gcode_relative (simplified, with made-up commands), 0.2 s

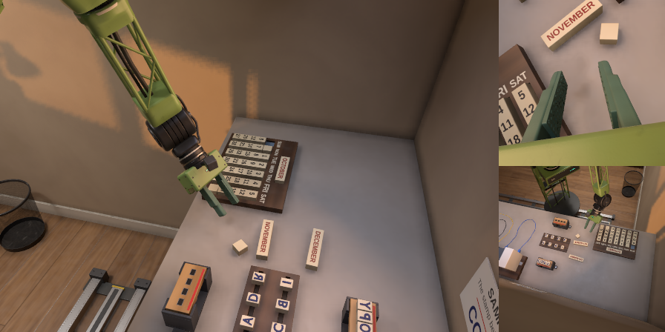R 799 -101 60, 23 -64 -73, -94 -34 -1, 39. Base. Camera 490 -624 702, 44 63 -64, 82 -57 0

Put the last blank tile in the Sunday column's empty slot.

G91 G1 X-9.0 Y-35.5 Z-4.2 A-1.1 B-0.4 C-7.3 S39.5
